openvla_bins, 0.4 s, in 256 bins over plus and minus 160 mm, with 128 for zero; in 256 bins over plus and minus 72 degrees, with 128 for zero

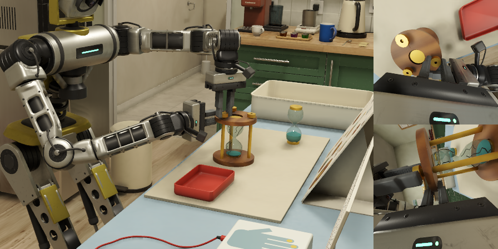R 96 -26 1848, 79 -16 60, -3 96 29, 12. L 107 -35 1794, -3 96 29, -86 12 -50, 24. Base. Camera 1451, 3 -96 -29

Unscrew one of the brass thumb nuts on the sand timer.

128 128 128 128 128 128 0 128 128 128 131 43 102 0 128 128 128
